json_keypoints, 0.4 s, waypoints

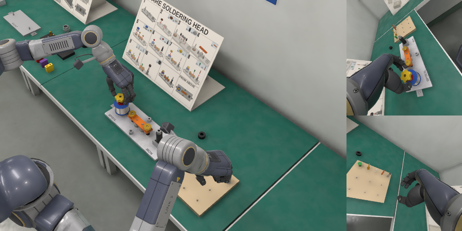R 481 -393 191, 0 1 -100, 97 -25 0, 29, tips 15 24 125, 24 69 125, 6 69 125, -10 40 66, -21 39 59. L 546 102 89, 0 1 -100, -18 98 1, 46, tips 15 -16 124, 24 -77 125, 6 -77 125, -10 -40 66, -21 -39 59. Base. Camera 11 -757 1097, 45 49 -74, 73 -68 0
{"right": {"points": [481.2, -393.4, 311.4, 457.2, -386.5, 191.5, 505.1, -398.9, 191.4], "thumb": [15.0, 24.2, 124.6], "index": [23.6, 68.7, 125.1], "middle": [5.8, 68.7, 125.1], "ring": [-10.0, 40.1, 65.6], "little": [-21.3, 38.5, 59.2]}, "left": {"points": [546.8, 100.3, 209.1, 540.3, 134.4, 89.6, 552.5, 69.4, 88.6], "thumb": [14.8, -15.9, 124.3], "index": [23.6, -76.7, 125.0], "middle": [5.8, -77.2, 125.4], "ring": [-9.8, -40.5, 66.1], "little": [-21.1, -39.1, 59.4]}, "base": [0.0, 0.0, 0.000]}

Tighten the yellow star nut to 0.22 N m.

{"right": {"points": [481.6, -394.4, 310.7, 457.5, -387.7, 190.7, 505.6, -399.7, 190.7], "thumb": [15.1, 23.8, 124.7], "index": [23.6, 69.1, 125.2], "middle": [5.8, 68.8, 125.1], "ring": [-10.2, 40.8, 64.9], "little": [-21.0, 38.6, 59.3]}, "left": {"points": [548.7, 101.1, 209.2, 522.1, 122.8, 89.5, 573.7, 80.8, 89.0], "thumb": [14.8, -15.5, 124.0], "ring": [-9.8, -40.5, 65.7], "little": [-21.3, -39.5, 59.1]}, "base": [-0.1, 0.3, 0.000]}
